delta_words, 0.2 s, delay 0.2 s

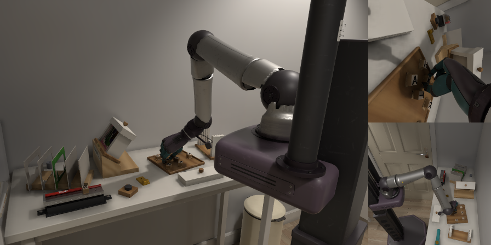R -57 511 1109, -35 85 39, -74 0 -67, 8, tips 15 30 124, 16 62 125, 7 44 72, -10 41 64, -22 40 58. Base. Camera 533, 1 29 96, 100 -4 0

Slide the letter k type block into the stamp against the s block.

R up 9 close 8t502517495i502485495m500500496r500500495l501501497 B500500500
